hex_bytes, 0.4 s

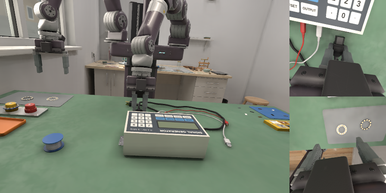R -383 131 648, 0 100 0, -99 0 -16, 94. L -2 221 489, 1 98 -21, -100 1 -5, 25. Camera 266, 3 32 95, 100 -8 0

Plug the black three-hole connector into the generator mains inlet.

8008008008008008000008087FB802800800800FD6
